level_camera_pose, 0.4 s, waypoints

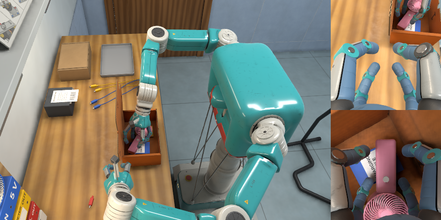R -92 907 628, -21 86 -46, -41 35 84, 62, tips 0 -37 123, 38 0 123, 0 38 123, -38 0 123. L -127 782 418, -17 59 79, 61 -57 55, 31, tips 0 22 123, 23 0 123, 0 -22 123, -23 0 123. Base. Camera 958, 2 75 66, 100 -3 0
R477727407479586454459535584062t500500500i500500500m500500500r500500500 L468695354483559579561443555031t500500500i500500500m500500500r500500500 B500500500

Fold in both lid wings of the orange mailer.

R478711408479586454459535584044t500511500i488500500m500488500r512500500 L468695358483559579561443555032
